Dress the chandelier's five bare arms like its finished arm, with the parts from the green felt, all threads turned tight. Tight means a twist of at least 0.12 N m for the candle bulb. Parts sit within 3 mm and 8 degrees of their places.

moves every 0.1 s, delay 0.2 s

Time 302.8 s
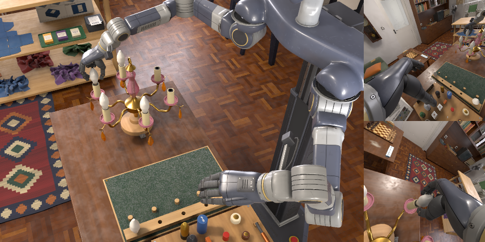C546 R411745545498600501400498491038t515520624i524573625m506574626r490540565l478540556e501692595 L526698383487591540599516495096t515512623i521394624m504394625r487393622l472396602e592720383

R500499500500462500500l500500502
R501499500501461500500t500504500i500496500m500495500e489512486
R501500500501458500500t500505500i500495500
R501500501502456500500t500505500i500495500m500494500
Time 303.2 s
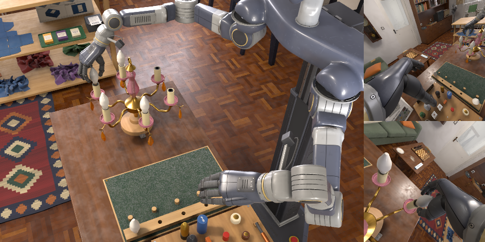C546 R411744546498600501423499436038t515520624i524573625m506573626r490540566l478539559e502699596 L526698383487591540599516495096t515512623i521394624m504394625r487393622l472396602e592720383

R501499500501462501500t500501500i500495500m500495500
R501498499500473501500t500506499i499497499m500497499r500500499
R502499500501489500500t501515496i499494498m500495497r500500497l500500498
R502499500501507500500t502524493i499491497m500492496l501500497e504498507
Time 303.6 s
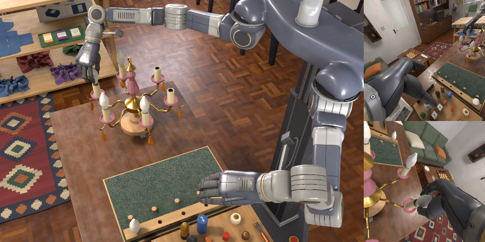C546 R411744545497600500472499404029t515523625i524567626m506567626r490540566l478539559e493700583 L526698383487591540599516495096t515512623i521394624m504394625r487393622l472396602e592720383

R502498501500524500500r500500497
R502498501499537501500t502523493i498489497m499491497r500500497l501501498
R502498500498542501500m499490497r500500497l501500498
R502498499498540501500r500500497l500500498e518492522
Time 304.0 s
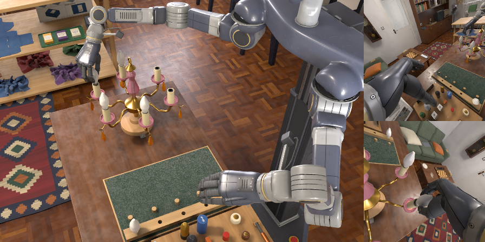C546 R411745546498600501454500411025t515527624i524567625m507567625r490540563l479540556e495700586 L526698383487591540599516494096t515512623i521394624m504394625r487393622l472396602e592720383

R501498499499538501500r500500497l500500498
R501498499499538500500
R501498499498538501500r500501498l500501498
R501498499498539501500
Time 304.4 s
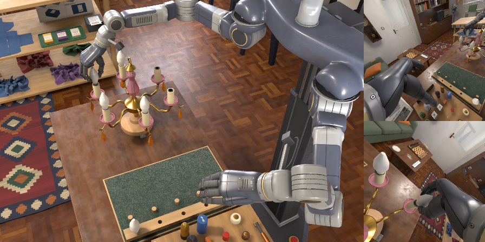C546 R411745546497600501411498454025t514527624i523567625m506566625r490540559l479540554e503697596 L526698383487591540599516495096t515512623i521394624m504394625r487393622l472396602e592720383

R501498499499541500500
R501498499499544500500t504522493m500490496r500501498l500501499
R500498500499547501500
R500498500499551501500e472496461
